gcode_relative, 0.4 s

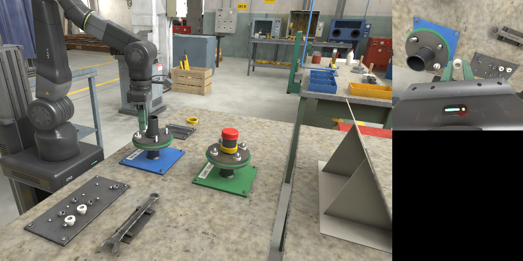R 445 27 187, 0 -1 -100, 37 -93 1, 23. Base. Camera 910 -653 523, -35 85 -40, 92 39 3

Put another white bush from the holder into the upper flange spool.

G91 G1 X19.2 Y92.0 Z16.5 A0.0 B0.0 C0.0 S0.0
